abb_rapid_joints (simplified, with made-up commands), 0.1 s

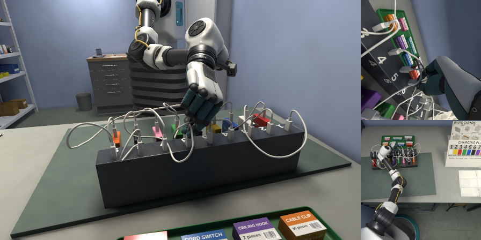R joints 24 48 64 1 -71 18, 404 -729 159, -35 -40 -85, 73 -68 1, 0, tips 12 41 124, 16 55 125, 7 45 63, -10 42 56, -22 42 51. Torso joints 423. Base. Camera 547 -1096 347, -37 84 -39, 92 40 -2
MoveAbsJ [23.6,48.1,64.1,1.0,-71.0,18.5], v10, fine, tool0;
g_MoveTo 0.0;
Set_thumb [11.9,40.8,124.3];
Set_index [16.2,55.3,125.2];
Set_middle [6.6,44.8,63.3];
Set_ring [-10.4,42.1,55.9];
Set_little [-21.9,41.5,50.7];
Set_torso [423.0];
Set_base [0.0,0.0,0.0];

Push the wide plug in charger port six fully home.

MoveAbsJ [23.5,47.5,62.5,1.0,-69.9,18.4], v80, fine, tool0;
Set_thumb [16.9,55.2,118.8];
Set_index [18.4,43.0,120.5];
Set_middle [6.6,44.8,63.1];
Set_ring [-10.6,42.3,55.7];
Set_little [-21.6,41.5,50.7];
Set_base [-0.1,-0.1,0.0];
